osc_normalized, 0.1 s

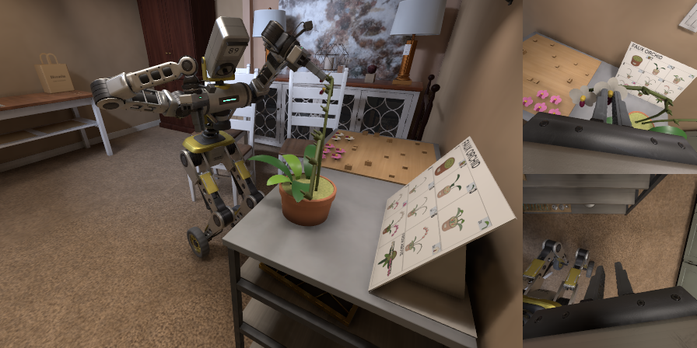R 303 -279 978, 14 0 -99, 49 -87 7, 19. L 599 23 1159, 72 39 -58, 50 -87 2, 10. Base. Camera 1086 -712 1244, -64 61 -46, 69 73 0

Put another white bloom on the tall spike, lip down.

[0.000, 0.000, 0.000, 0.000, 0.000, 0.000, 0.65, 0.002, 0.003, 0.000, 0.000, 0.000, 0.000, 0.53, 0.000, 0.000, 0.000]
